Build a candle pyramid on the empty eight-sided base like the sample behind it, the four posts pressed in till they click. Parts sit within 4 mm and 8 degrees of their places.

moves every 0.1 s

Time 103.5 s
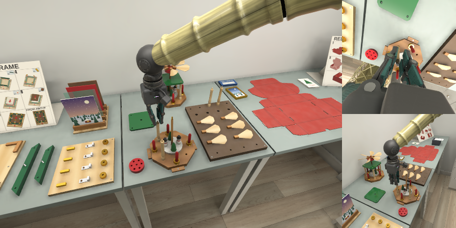C541 R487610371501600500594499534014e581495323

hold
R500500500
R500493500499500500500e504500500
R502484502499500500506e507499497
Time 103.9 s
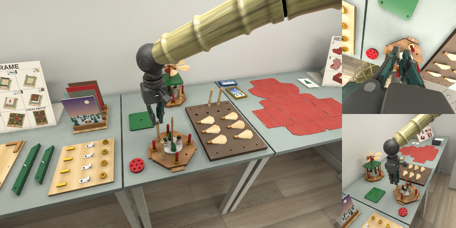C541 R487608371501600499594500534014e582495323

R511475510500498500500e513497494
R521472520500497500500e520499493
R532475531500496500500e526505496
R540481538500496500500e528510499
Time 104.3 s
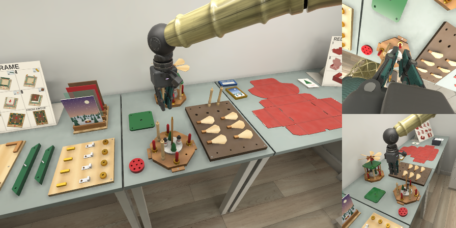C541 R498597381500600499592500539014e590495321

R543486541500495500500e527513500
R544490541500495500500e524515502
R544493542500495499500e521516504
R544496543500495499500e518516505
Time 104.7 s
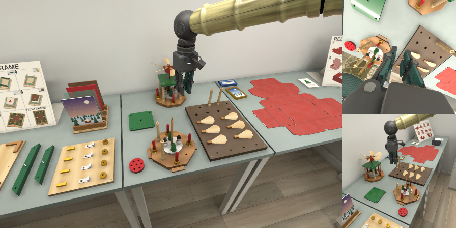C541 R517593399500600498589500545020e601502321

R544499542500495500500e516518506
R544501542501494500500e515519506
R544504542501494500500e512520508
R543507541501495499500e509521510
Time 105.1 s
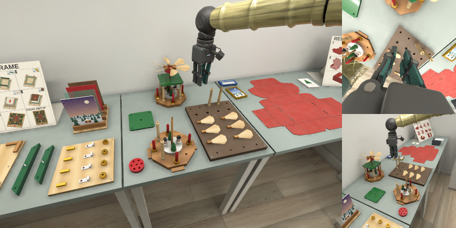C541 R536593417500600498585501553020e608510324

R540512539501496499500e507522511
R535517534501496499500
R524519523501497500500
R512517513501498500500
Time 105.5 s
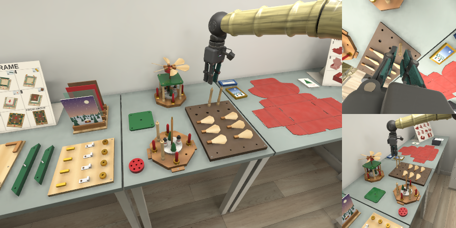C541 R549601429500600498582501557020e610519328

R504513505
R500508502
R499504500
hold
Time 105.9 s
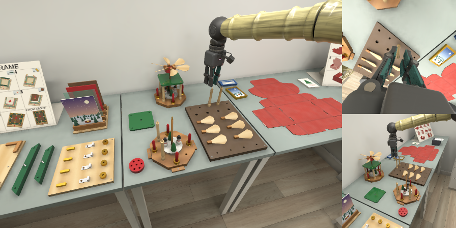C541 R550604430500600499582500557020e610521330

R500500500
R500500500
hold
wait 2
R500507499
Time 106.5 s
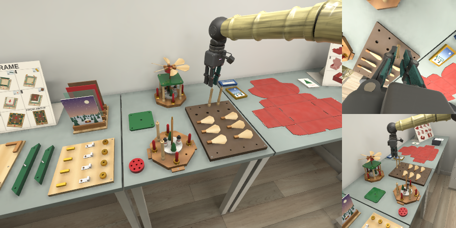C541 R550604430500600499582500557020e610521330

R501514499
R501514499e504508503
R500508499
R499504499
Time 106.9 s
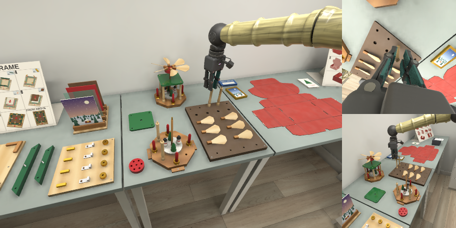C541 R551609430500600499582500557020e611523330

R499502499
R499501500
R500500500500500500480
R500500500
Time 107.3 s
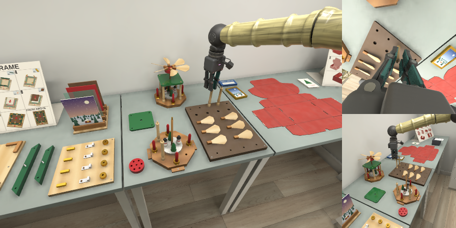C541 R551610430500600499582500557006e611524331

hold
hold
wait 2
R499491500
R499482498
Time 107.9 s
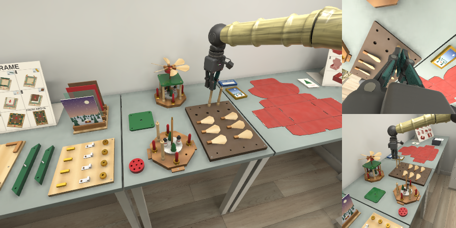C541 R550609430500600499582500557004e611523330

R496470491
R492463482e504480486
R484461467e507475480
R478466453e509472476
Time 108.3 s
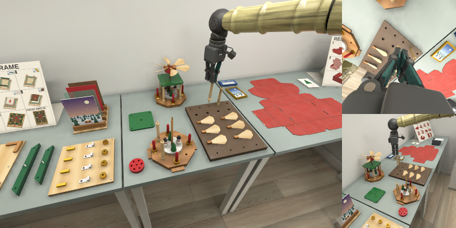C541 R547594422500600500582500557004e613514324

R475472445e510471474
R473478442e509474475
R472485441e507477476
R472490440e505479477
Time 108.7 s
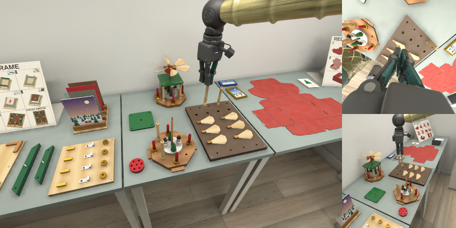C541 R536584398501600500582499557004e617502313

R471494439e503480479
R471499439e502482482
R472506440e500485485
R473514441e497488489
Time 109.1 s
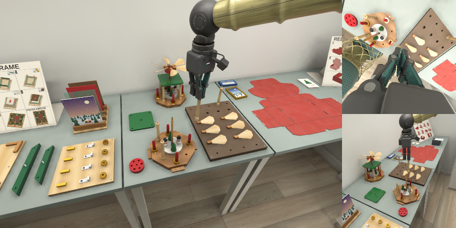C541 R524584372501600500582499557004e617494304

R475526447e494492496
R478535456e491497504
R486537473
R494533488
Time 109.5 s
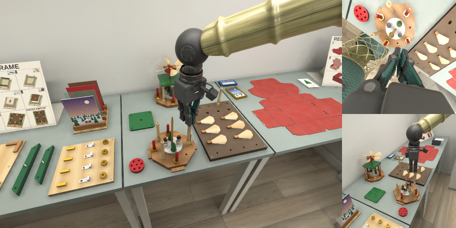C541 R515597354501600500582499557004e613491305

R498523497
R500513499
R500505500
R499502500
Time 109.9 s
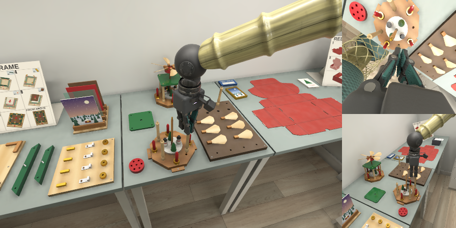C541 R515604353500600499582500557004e612493307

R499501500
hold
R500500500
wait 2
R500504500
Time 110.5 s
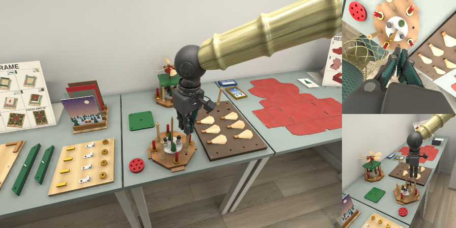C541 R514604353500600499582500557004e612493307

R501508500500501500500e502505504
R501509500
R500509500
R499508499
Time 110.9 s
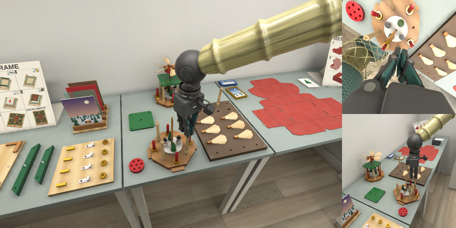C541 R515608353500600499582500557004e612495309

R499507499
R500508500
R500510500
R500514500
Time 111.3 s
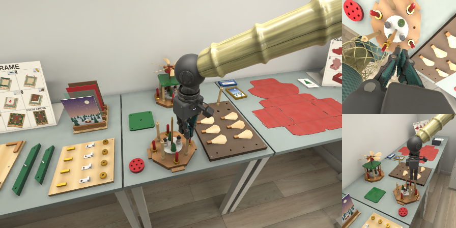C541 R515610353501600499582500557004e611495310

R500515500
R500515500
hold
hold
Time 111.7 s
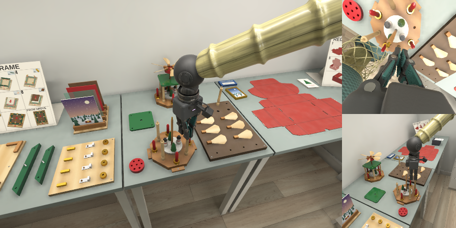C541 R514610353501600499582500557004e610495311

R500508500e504505502
R500502500501500501510
R500501500501500501508
hold
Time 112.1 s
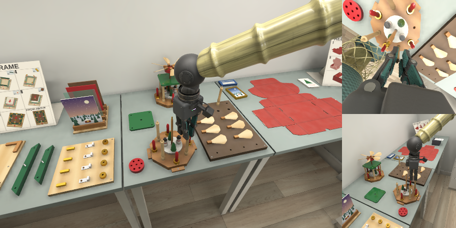C541 R515609353501600499582500557014e611495310

R499502500500500501500
R500500500
R500492500500500500500
R501483503500500499505
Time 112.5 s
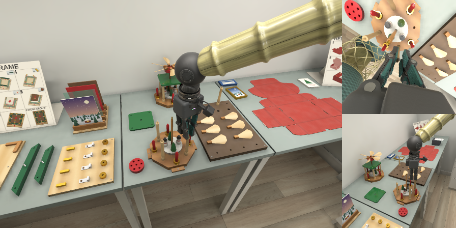C541 R515607353500600499582500557014e611495309

R508474515e509498492
R518472529e515504493
R527477542e517508497
R530482550e515512502
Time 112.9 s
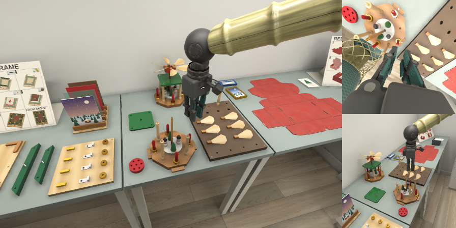C541 R523597367501600499582500557019e616496307

R531487554e511514506
R533491555e508515508
R534495555e506515510
R534497555501500500500e503516512
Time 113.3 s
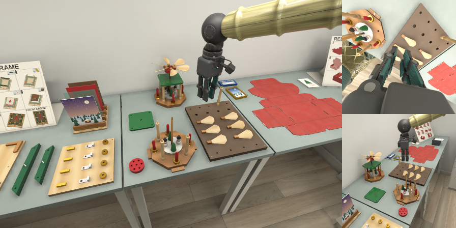C541 R537593390500600498582501557019e620503310

R533499555e500517514
R533501555e498518516
R533504556e495520519
R532507555e493521521
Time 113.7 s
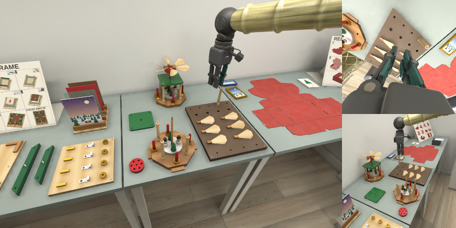C541 R552594414500600498582501557019e620511317

R531512553e491523522
R528516548501500500500e491524521
R520519535e493521517
R512519521
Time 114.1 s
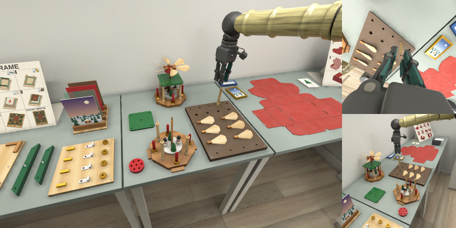C541 R563601431499600498582502557019e617521326

R505515509
R501509503
R499505500
hold
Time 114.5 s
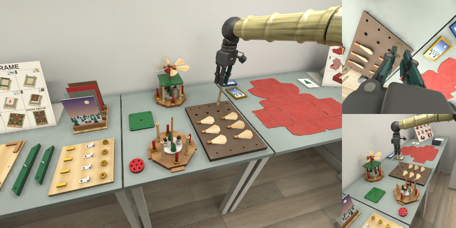C541 R564605433499600499582501557019e616523328

R499501500
hold
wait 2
R499506500
R498512500501499499500
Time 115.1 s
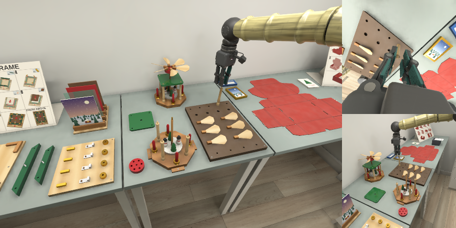C541 R563606433499600499582501557019e616524328

R498513500
R499508500
hold
R500502500
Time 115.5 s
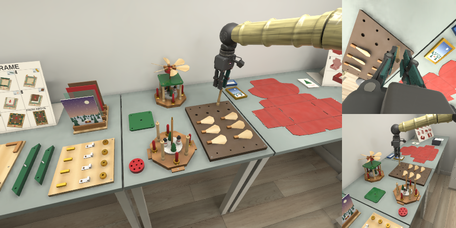C541 R563610433500600500582500558019e616525329

R500501500500500500481
hold
hold
hold
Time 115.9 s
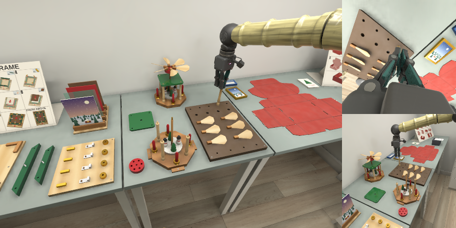C541 R563610433500600500582500558004e616525329

hold
hold
R499492500
R498483498e501496497
R491473491
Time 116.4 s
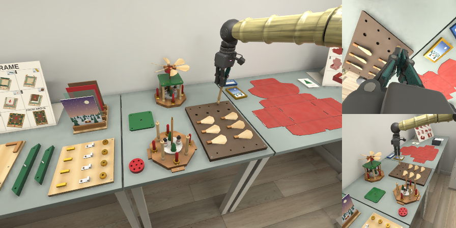C541 R563605432500600500582500558004e616523328

R483470482
R471472469
R461478459e501476484
R456485454e500478485
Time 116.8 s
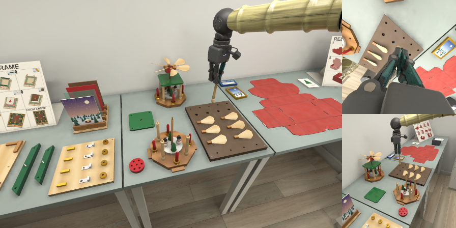C541 R549594418501600501582499558004e616514322

R455490453499501501500e497480487
R455495452e494481489
R454498451e491482492
R454502452e489483494
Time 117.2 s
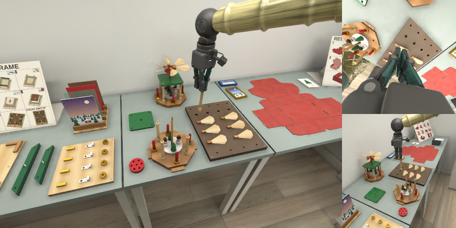C541 R530592398500600500582499557004e613505317

R454506453e486485497
R456512454e484488499
R460517458e483491502
R471520469e486497505
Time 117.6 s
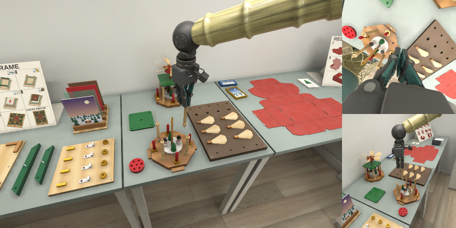C541 R512598379501600500582499557004e606499316

R482520481
R491517491
R497511497
R499505500
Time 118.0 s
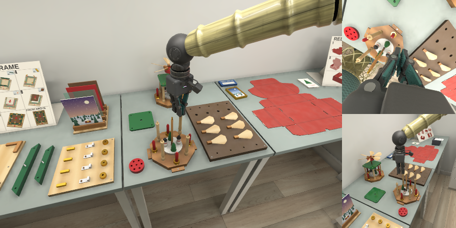C541 R509604376500600500582500557004e603499318

R500502500
hold
R500500500
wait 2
R500504500
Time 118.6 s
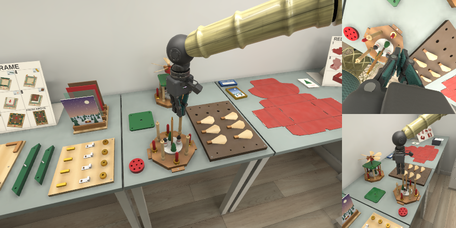C541 R509604376500600500582500557004e603499318

R501508500
R501509500
R500508500
R499508500
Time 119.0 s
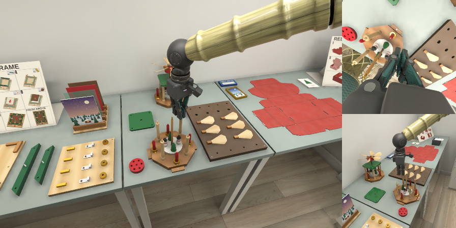C541 R509608376500600499582500557004e603500319

R499508500e500505504
R500509500e500506504
R500510500e499505504
R500513500e499505505
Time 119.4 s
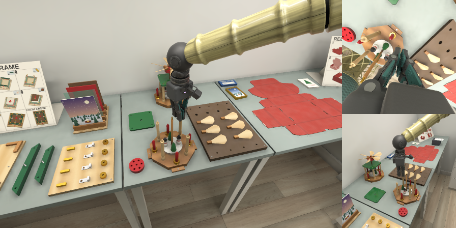C541 R509610376500600499582500557004e602502321

R500515500
R501516500
hold
hold
R500509500
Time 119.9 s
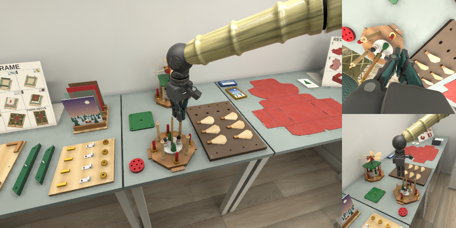C541 R509610376501600499582500557004e602502322

R500503500500500500510
R500501500500500500508
hold
hold
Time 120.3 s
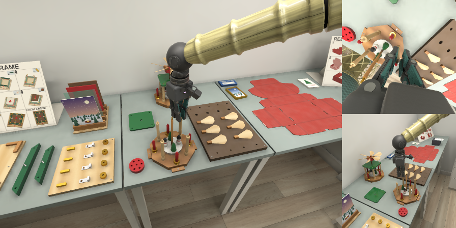C541 R509610376501600499582500557014e602501321

R500500500
R499492500
R496483501500501500540e500496496
R485479506501503499540e488494500
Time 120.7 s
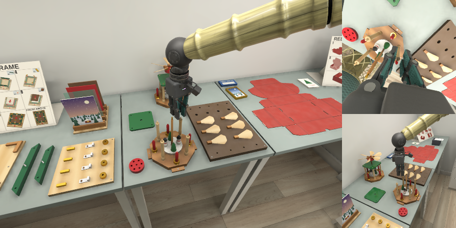C541 R508605376501600499583500556028e602500320

R472484513501505498540
R455496520502508497520
R445508524502511497500e437501522
R442518525503511497500e434510525
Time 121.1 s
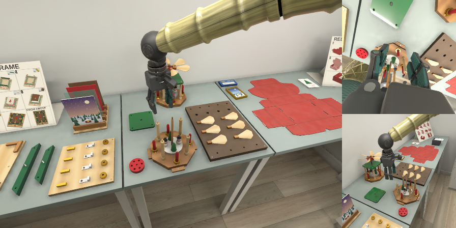C541 R489605385505600501589495544060e583498325

R444524525503511497500e433515523
R446529524502510497500e433520521
R447532522502510497500e435524519
R452538521502509497500e440529518
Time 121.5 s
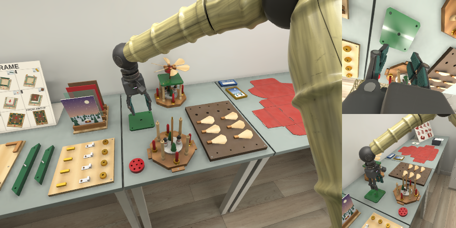C541 R466617395511599502595489530060e554507335

R458540519503508497500e447532515
R470536513502506498500
R483529507
R494518503501501500500
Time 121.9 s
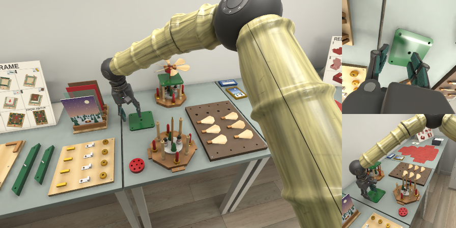C541 R454631400514599502596486523060e537519340

R499511501
R500506500
R500503500
hold
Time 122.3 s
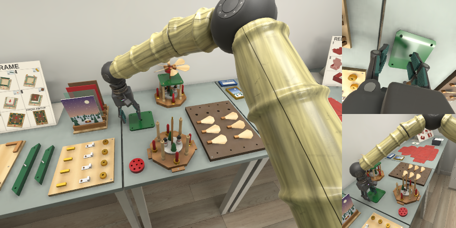C541 R454634400514599502596486523060e535520341

R501500500
hold
hold
hold
R501508501501500501500
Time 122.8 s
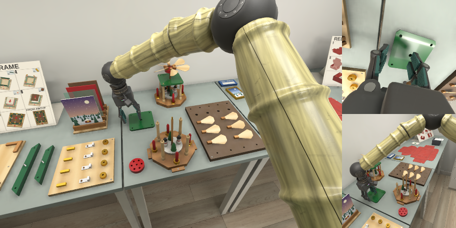C541 R454634400514599503596486523060e535520341

R503515501
R507514502e504506504
R510507503500501500500e508503503
R514502504501503500500e510500502
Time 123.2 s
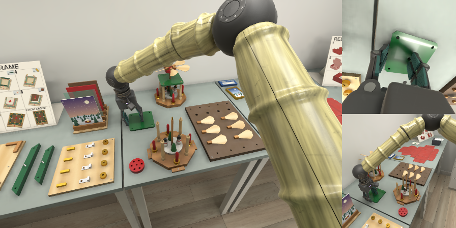C541 R457639401513599503597487522060e537522342

R517500505501505500500
R519500506500506500500
R520500506500505500500
R520500504500504500500
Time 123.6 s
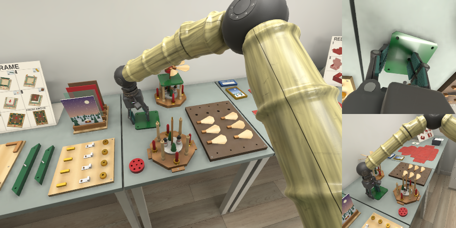C541 R465639404513599503598487515060e542521342

R519499504500503500500
R520499504500503500500
R520500504e515499501
R520500503500502500500e516500501
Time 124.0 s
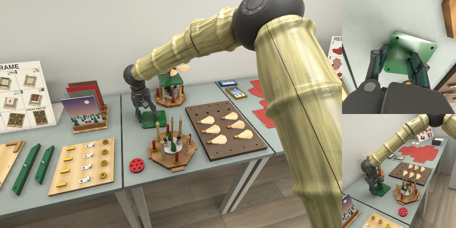C541 R473639405513599502599487511060e548519342

R521500502
R521500502
R521499502500499499500
R521500501
